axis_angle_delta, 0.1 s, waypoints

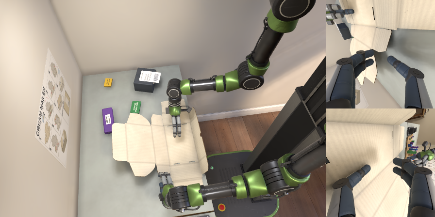R 421 -146 41, 5 81 -58, 2 58 81, 50, tips 0 -32 145, 12 35 146, -12 35 146. L 525 92 61, 18 -77 -61, 19 63 -75, 30, tips 0 24 146, 12 -23 146, -12 -23 146. Base. Camera 549 434 1180, -6 -54 -84, -99 13 -1

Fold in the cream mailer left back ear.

right position: -0.4 0.1 -0.9; rotation: 0.76 0.10 0.64 0.9; gripper: 8.7; thumb: 0.0 -3.7 -0.2; index: 0.0 0.0 0.0; middle: 0.0 0.0 0.0
left position: 0.6 -0.4 -1.7; rotation: 0.23 -0.28 -0.93 2.3; gripper: 2.9; thumb: 0.0 0.0 0.0; index: 0.0 0.0 0.0; middle: 0.0 0.0 0.0
base: 0.0 0.0 0.0
